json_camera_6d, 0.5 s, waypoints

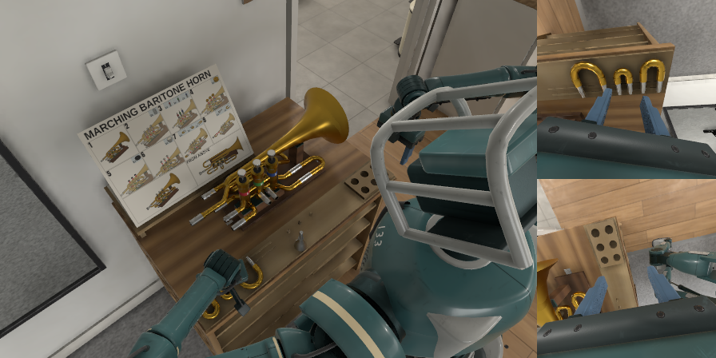R 338 -74 1079, 3 60 80, 65 59 -48, 66. L -116 266 997, -11 41 91, -93 28 -24, 47. Base. Camera 1037, -3 -60 -80
{"right": {"position": [0.338, -0.074, 1.079], "rotation": [0.763, -0.530, 0.369, 0.645, 0.595, -0.479], "gripper": 0.066}, "left": {"position": [-0.116, 0.266, 0.997], "rotation": [0.354, 0.868, -0.348, -0.929, 0.284, -0.238], "gripper": 0.047}, "base": [0.000, 0.000, 0.000]}

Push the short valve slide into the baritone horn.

{"right": {"position": [0.346, -0.074, 1.076], "rotation": [0.763, -0.533, 0.366, 0.645, 0.590, -0.486], "gripper": 0.066}, "left": {"position": [-0.112, 0.279, 1.025], "rotation": [0.628, 0.738, -0.246, -0.764, 0.526, -0.373], "gripper": 0.047}, "base": [0.000, 0.000, 0.000]}
